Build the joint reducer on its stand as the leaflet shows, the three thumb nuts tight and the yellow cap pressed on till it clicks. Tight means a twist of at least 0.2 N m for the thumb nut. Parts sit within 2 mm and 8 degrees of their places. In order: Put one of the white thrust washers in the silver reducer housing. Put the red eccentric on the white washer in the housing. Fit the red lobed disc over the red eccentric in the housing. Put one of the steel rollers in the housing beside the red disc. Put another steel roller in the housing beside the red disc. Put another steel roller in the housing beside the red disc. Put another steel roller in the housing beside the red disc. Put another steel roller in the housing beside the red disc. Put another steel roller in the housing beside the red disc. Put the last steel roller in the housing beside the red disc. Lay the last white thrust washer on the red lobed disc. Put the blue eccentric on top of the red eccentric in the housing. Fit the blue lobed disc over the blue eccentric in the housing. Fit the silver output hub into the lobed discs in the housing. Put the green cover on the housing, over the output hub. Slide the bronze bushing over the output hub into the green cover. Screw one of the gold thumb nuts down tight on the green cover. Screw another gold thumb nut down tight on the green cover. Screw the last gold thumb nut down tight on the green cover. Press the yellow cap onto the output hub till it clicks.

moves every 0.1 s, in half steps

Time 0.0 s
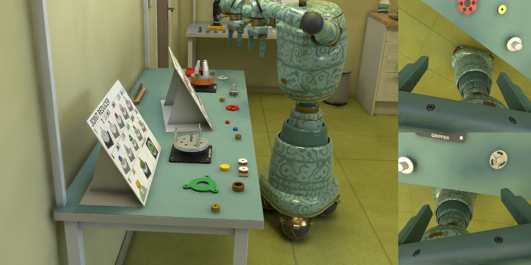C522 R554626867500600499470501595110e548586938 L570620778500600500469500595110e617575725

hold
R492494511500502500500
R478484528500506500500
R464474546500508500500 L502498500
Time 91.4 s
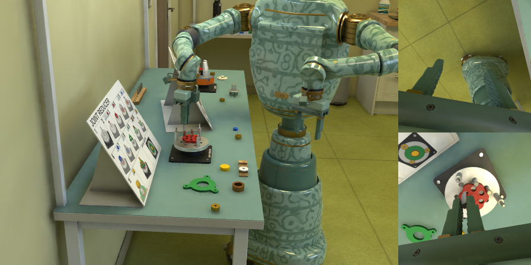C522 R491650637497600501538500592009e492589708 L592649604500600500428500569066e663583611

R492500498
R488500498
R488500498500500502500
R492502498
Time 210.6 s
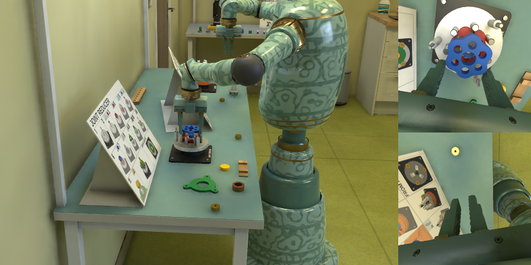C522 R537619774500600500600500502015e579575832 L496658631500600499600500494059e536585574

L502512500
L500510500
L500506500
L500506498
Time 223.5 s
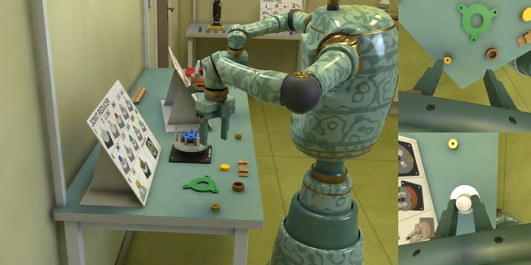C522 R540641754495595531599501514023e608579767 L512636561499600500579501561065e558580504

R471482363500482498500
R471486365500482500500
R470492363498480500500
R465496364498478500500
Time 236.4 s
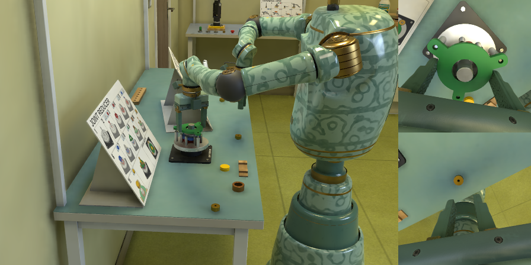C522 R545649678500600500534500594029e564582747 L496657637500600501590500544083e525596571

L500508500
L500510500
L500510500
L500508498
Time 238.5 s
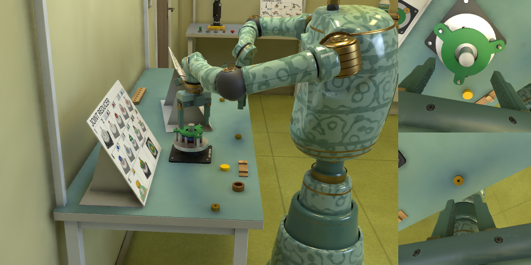C522 R545649678500600500534500594029e564582747 L499652632499600501587500549089e524593566

L552490407500474500500
L565512387498468498500
L569522377498466498500
L571524376498466498500
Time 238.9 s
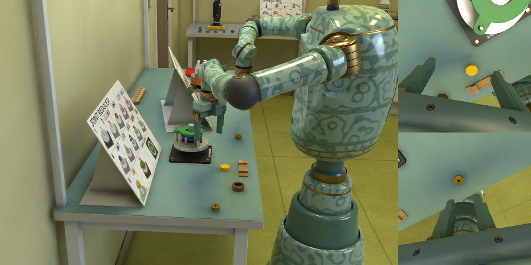C522 R545649678500600500534500594029e564582747 L512654609498600501574501567089e529592542

L573524376498466498500
L573526376498466498500
L570534380498466498500
L564544389498468498500
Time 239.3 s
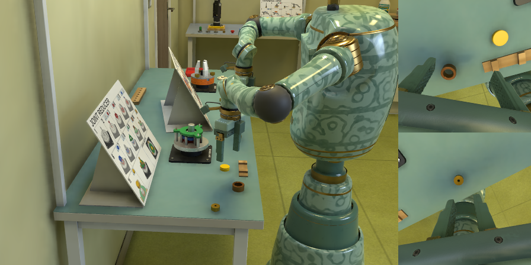C522 R545649678500600500534500594029e564582747 L527660583499600500555500583089e545591517

L551556413498476498500
L535562438498482498500
L519552467
L507538487500496500500
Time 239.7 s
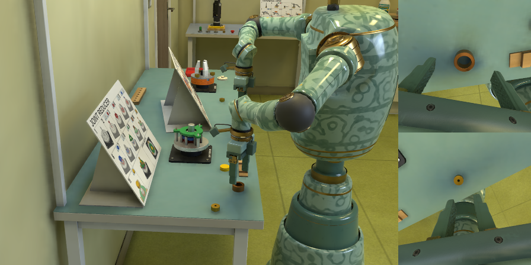C522 R545649678500600500534500594029e564582747 L534672572500600500546500589089e557594508

L503520496
hold
hold
hold
L498512502500500500463
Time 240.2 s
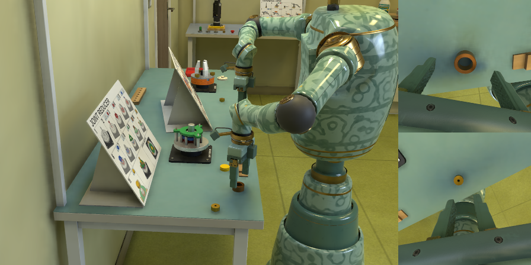C522 R545649678500600500534500594029e564582747 L534673572500600500545500589089e557595507

L498526502
L498528502
L500520500
L500510500
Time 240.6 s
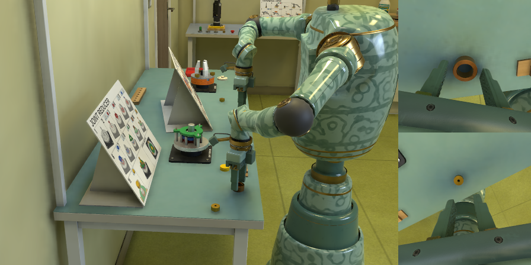C522 R545649678500600500534500594029e564582747 L533679572500600500545500589052e557597509

hold
hold
L502500500
L502500500500500500460
L502500500500500500460
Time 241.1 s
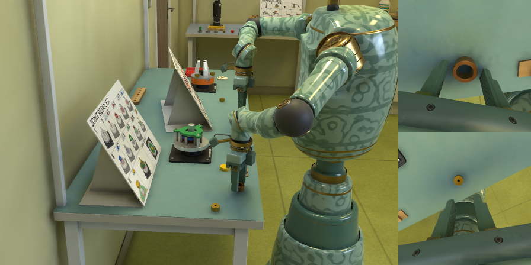C522 R545649678500600500534500594029e564582747 L533679572500600500545500589050e557597509

L500498500500500500460
L500498500500500500490
L500496500500500500490
L500476502500500500490
L496450507
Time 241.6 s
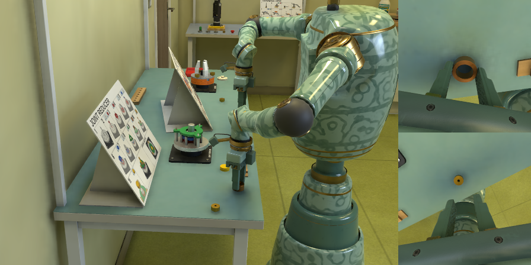C522 R545649678500600500534500594029e564582747 L533677572500600500545500589037e557597509

L484424529500498500500
L470412555500496500500
L454422582498494500500
L444440601498494500500
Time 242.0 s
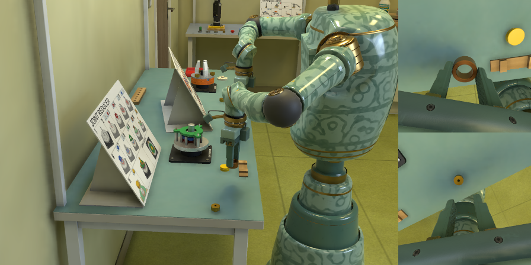C522 R545649678500600500534500594029e564582747 L527661583500600500543500590037e547592515

L438454612500494500500
L437462616502494500500
L437466616502494500500
L435466617502492500500
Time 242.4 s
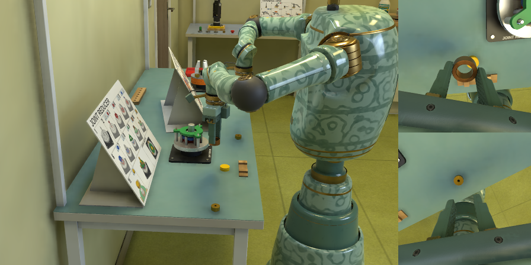C522 R545649678500600500534500594029e564582747 L513653607500600499539500592037e531590537

L437468616502492502500
L441470608502494502500
L447478595502494502500
L457488577
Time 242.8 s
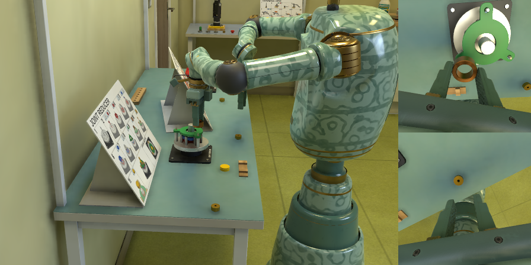C522 R545649678500600500534500594029e564582747 L501647629501600499534500594037e523586561

L469498551502496502500
L482506529
L491508512
hold
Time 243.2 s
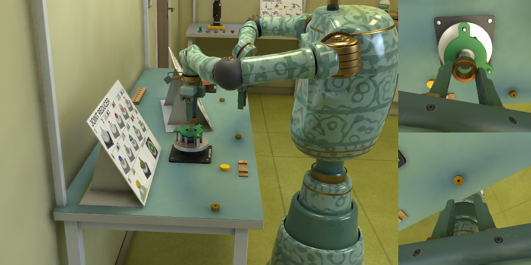C522 R545649678500600500534500594029e564582747 L496648637500600500532500595037e523587570

hold
hold
L502500498
L504504499
L504506499
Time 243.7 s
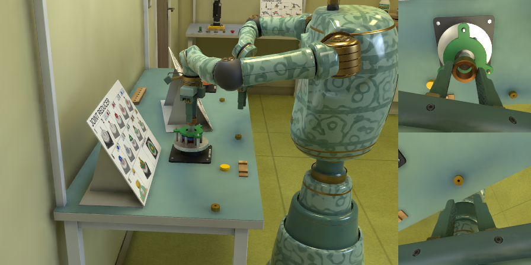C522 R545649678500600500534500594029e564582747 L496648637499600500532500595037e523587570

L502506498
L500504500
L500504500
L502504500
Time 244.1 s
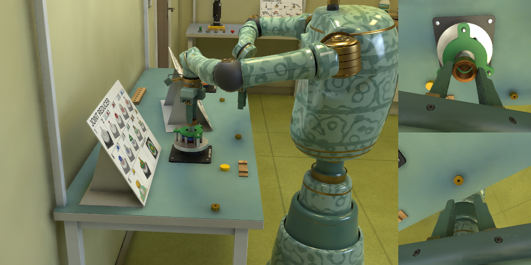C522 R545649678500600500534500594029e564582747 L496649637500600500532500595037e523588570

L502504498
L500506498
L500508498
L502510500
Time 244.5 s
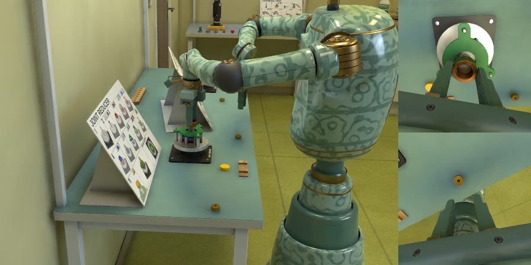C522 R545649678500600500534500594029e564582747 L496651637499600500532500595037e523589570

L502510500
L500510500
L500510500
L502510500
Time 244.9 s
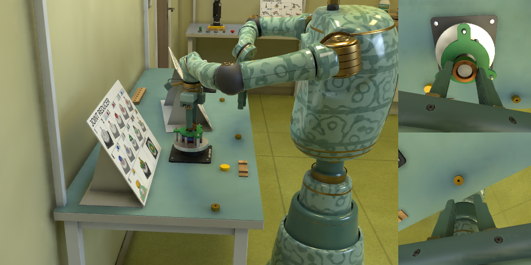C522 R545649678500600500534500594029e564582747 L496654637500600500532500595037e524591571

L502510500
L502510498
L500510498
L500510498
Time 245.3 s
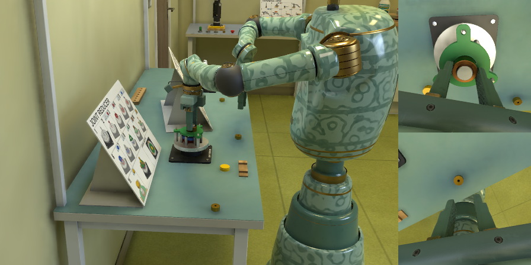C522 R545649678500600500534500594029e564582747 L496656637499600500532500595037e524592571

L500510498
L500506500
hold
hold
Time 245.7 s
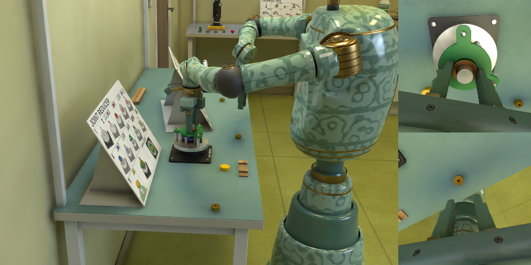C522 R545649678500600500534500594029e564582747 L496658637499600500532500595037e524593571

L502498498
hold
hold
L500500498498500498510
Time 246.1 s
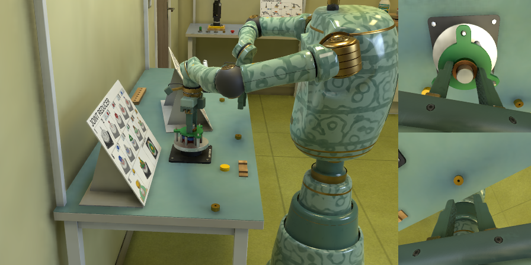C522 R545649678500600500534500594029e564582747 L496658637499600500532500595037e524593571

L500500498498500500506
L502500500500500500500
L502498500
hold
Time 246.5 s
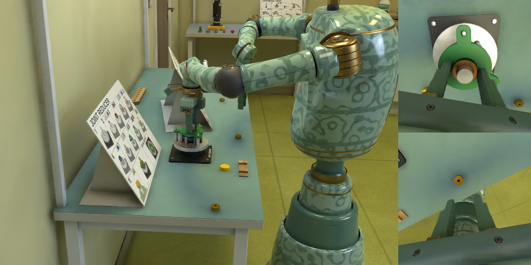C522 R545649678500600500534500594029e564582747 L496658637500600500532500595043e524593571

hold
L500494500
L500474500
L501452496
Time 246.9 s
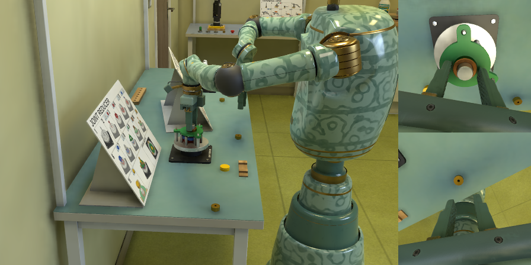C522 R545649678500600500534500594029e564582747 L496654637500600500532500595043e524592571

L504446480
L509454459500498500500
L514478423
L519504392500496500500
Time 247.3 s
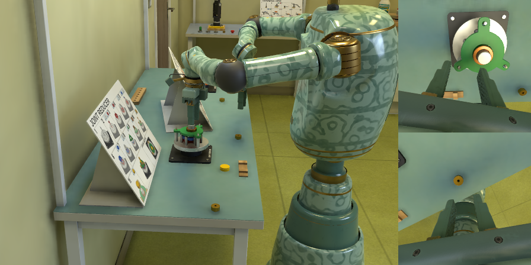C522 R545649678500600500534500594029e564582747 L498647625499600500531500595043e523586561

L523518370498494500500
L525520360498494498500e543516372
L527520361498496498500e555514375
L528522359498496500500
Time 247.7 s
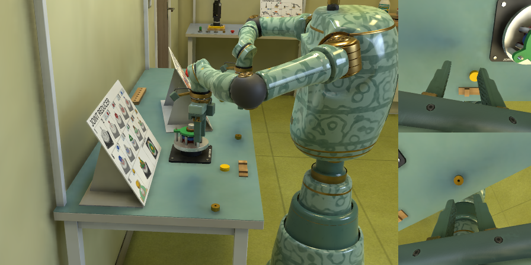C522 R545649678500600500534500594029e564582747 L504651597499600500528500596043e532589534

L526522358498496500500
L526522358500494498500
L526520358500494498500
L525522360498494500500
